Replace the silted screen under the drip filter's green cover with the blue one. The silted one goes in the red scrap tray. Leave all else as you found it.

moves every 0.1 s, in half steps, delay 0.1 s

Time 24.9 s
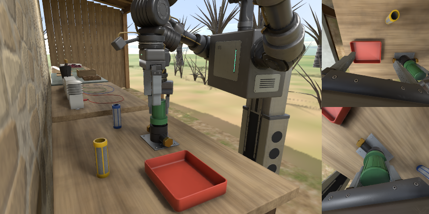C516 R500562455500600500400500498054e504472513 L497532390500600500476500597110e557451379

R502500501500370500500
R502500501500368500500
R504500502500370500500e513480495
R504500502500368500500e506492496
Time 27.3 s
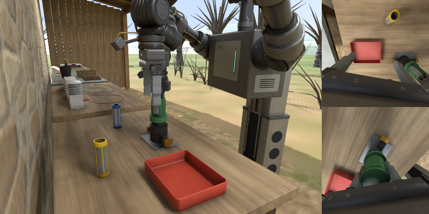C516 R500560455500600500532500595054e509464512 L497532390500600500476500597110e557451379

R499474502499476502500
R499446502500474500500
R502424501501478498500 L500500504500500500497
R502406501500482500500 L501504521500502500500
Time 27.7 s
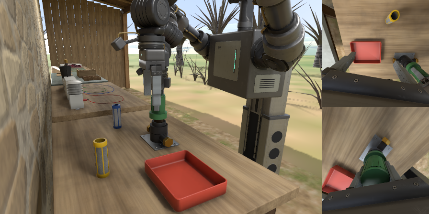C516 R500556455500600500521500598054e511460513 L496532390500600500476500597110e557451379

R500408509500486500500 L504510542500506500490
R486430542 L506518572500510500500
R472458578500502500500 L506524597500514500493
R464482605501508498500 L505528612500516500500e468502529
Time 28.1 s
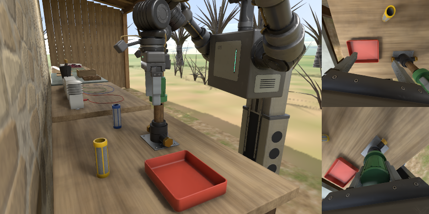C516 R500539457499600500511500599054e515449518 L497534397500600500479500598100e555452380

R461494615501510498500 L503530615500516500494e463500538
R462500617500510500500 L507528613500516500500
R464500614500510500500 L508528609500516500493
R464498614500512500500 L508528609502518501500
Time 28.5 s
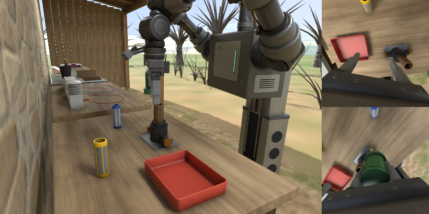C516 R492537478500600500517500599054e508444537 L498540419500600499489501599087e548452387

R464498614500512500500 L507528611502518501493
R463498615500512500500 L506528610501516498500e453506564
R464500614501510498500 L507528606501516498497e454506571
R464500614503510499500 L506522588500512500500
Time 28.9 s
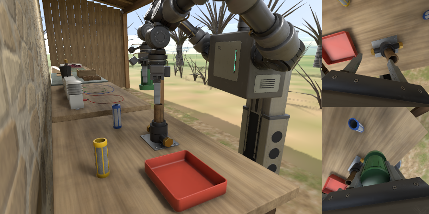C516 R485536501500600499524501597054e504443558 L499546441500600500501500600073e539454398

R464500607502510501500 L505516563502510501500
R471498586502510501500 L502508532
R480498562 L502504510
R490498533502504501500 L500500500500500500500
